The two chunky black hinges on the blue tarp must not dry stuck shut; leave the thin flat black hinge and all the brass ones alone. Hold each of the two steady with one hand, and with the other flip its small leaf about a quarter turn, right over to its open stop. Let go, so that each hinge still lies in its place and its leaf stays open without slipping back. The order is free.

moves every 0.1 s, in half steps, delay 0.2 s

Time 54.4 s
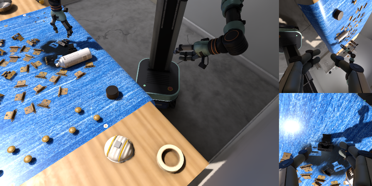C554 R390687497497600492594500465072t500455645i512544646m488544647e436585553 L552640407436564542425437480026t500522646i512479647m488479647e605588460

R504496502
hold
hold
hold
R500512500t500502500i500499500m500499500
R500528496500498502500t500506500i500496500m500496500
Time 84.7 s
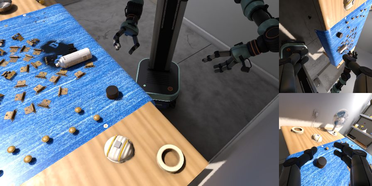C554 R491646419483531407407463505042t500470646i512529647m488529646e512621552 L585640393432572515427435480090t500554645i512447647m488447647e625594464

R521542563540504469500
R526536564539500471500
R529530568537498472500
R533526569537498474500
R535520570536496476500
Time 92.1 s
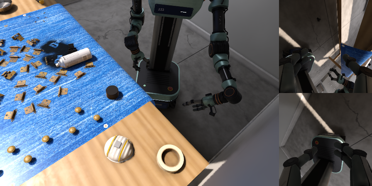C554 R519747485537592491408538504042t500470646i512529647m488529646e508702568 L585727393432572515426435480090t500554645i512447647m488447647e625680463

R500538502e498542498 L500536500e500540498
R500536502e499544496 L500534502e500540498
R500532500e499544496 L500530502e500542500
R500524500e499536496 L498524502e500534500
R500518502e497526496 L498518502e500522498
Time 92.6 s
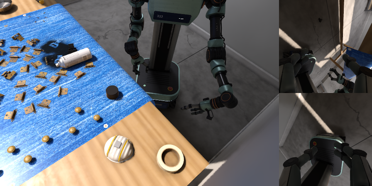C554 R519758485537592491408538504042t500470646i512529647m488529646e508714568 L585737393432572515426435480090t500554645i512447647m488447647e625691463

R500510502e498512498 L498508502e500510498
hold
L500500502
hold
hold
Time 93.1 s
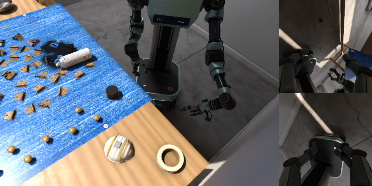C554 R519760485537592491408538504042t500470646i512529647m488529646e508717568 L585740393432572515426435480090t500554645i512447647m488447647e625694463

hold
R498502500 L500502502
R498508500e495510497 L500508502e500508498
R500518500e498522498 L500518502e500518498
R500528502e500532498 L498526502e500530498
R500536502e500538498 L498534500e500536498
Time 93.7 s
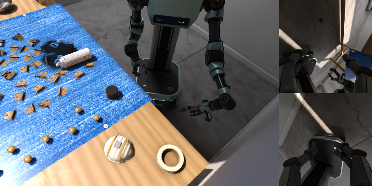C554 R519763485537592491408538504042t500470646i512529647m488529646e507719568 L585742393432572515426435480090t500554645i512447647m488447647e625696463

R500544502e500542498 L498544502e500540498
R500552502e500542500 L500552502e500540498
R500548500e500542498 L500548502e500540498
R500546500e498544498 L500544500e500540498
R500540500e498544498 L500540500e500540498
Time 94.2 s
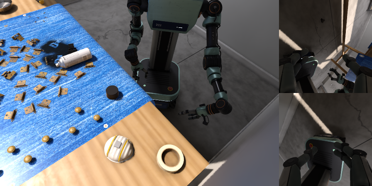C554 R519775485537592492408538504042t500470646i512529647m488529646e508729568 L585754393432572515427435480090t500554645i512447647m488447647e625707463

R500542502e500544498 L500542502e500542498
R500542502e500544498 L500540502e500542500
R500542502e500544498 L500540502e500542500
R500542502e498544498 L500540502e500542498
R500538500e498544498 L500538502e500540498
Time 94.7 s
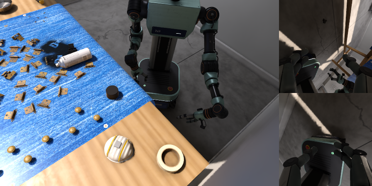C554 R519786485537592491408538504042t500470646i512529647m488529646e508741568 L585766393432572515426435480090t500554645i512447647m488447647e625718463

R500540500e498542498 L500540502e500540498
R500538500e500542498 L498538500e500540498
R500542502e500544498 L498540500e500542498
R500542502e500546498 L500542500e500544498
R500546502e498546498 L500544502e500544500
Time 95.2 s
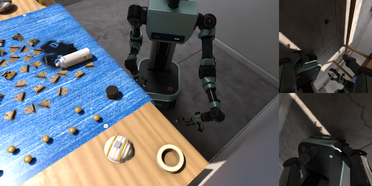C554 R519796485537592491408538504042t500470646i512529647m488529646e508750568 L585776393432572515427435480090t500554645i512447647m488447647e625727463

R500544500e498544498 L500542502e500542500
R500540500e498542498 L500540502e500542500
R500538500e500542498 L500538502e500540498
R500540502e500544498 L500538502e500542498
R500542502e498544498 L500540500e500542498
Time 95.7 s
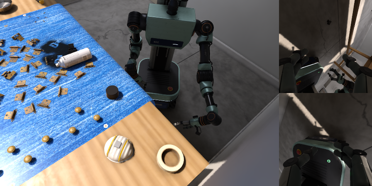C554 R519809485537592491408538504042t500470646i512529647m488529646e508764568 L585788393432572515426435480090t500554645i512447647m488447647e625741463

R500542500e498544498 L500540500e500542498
R500538500e498544498 L498538502e500542500
R500528500e499542496 L498528502e500542500
R500518502e500532498 L500518502e500530500
R500508500 L500508500
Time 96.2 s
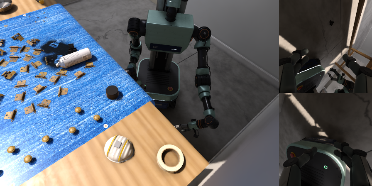C554 R519819485538592491408538504042t500470646i512529647m488529646e508775568 L585799393432572515426435480090t500554645i512447647m488447647e625753463

L500500500
hold
hold
R492506483495502503500t500498500i500502500m500502500
R482512463491504506500t500495500i500505500m500505500
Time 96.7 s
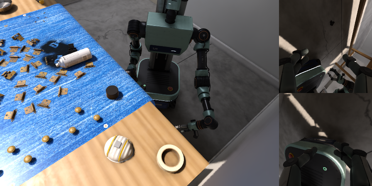C554 R519820485537592491407538504042t500470646i512529647m488529646e508777568 L585800393432572515426435480090t500554645i512447647m488447647e625754463

R474518444486506509500
R469520431482508512500i500503500m500503500
R467522419479510515500
R466520417479510515500
R468516415478510513500
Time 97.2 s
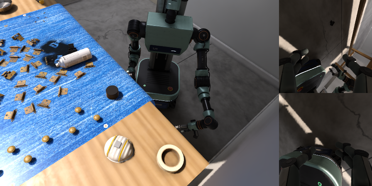C554 R513824471530593479405531505051t500465645i512534647m488534646e505779563 L585800393432572515426435480090t500554645i512447647m488447647e625754463

R470512414478510513500
R471510410481510514500
R473506410481508514500
R473502412480508512500
R475498409480508512500
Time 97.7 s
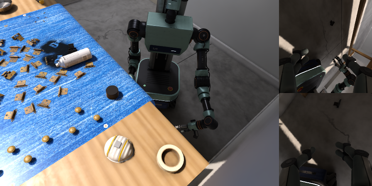C554 R504828448516591461402521508051t500465645i512534647m488534646e505782551 L585800393432572515426435480090t500554645i512447647m488447647e625754463

R477494411482508512500
R479490410484508510500
R481488412484508510500
R481486408484508512500
R481484410484508512500
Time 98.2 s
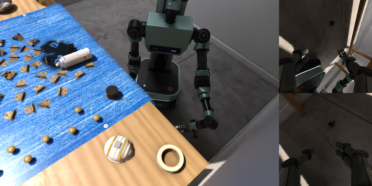C554 R497827420503583445402512513051t500465645i512534647m488534646e506782532 L585800393432572515426435480090t500554645i512447647m488447647e625754463

R483482408484506510500
R483484408484506510500
R481484410484508510500
R482484416486508509500
R486486421488506509500
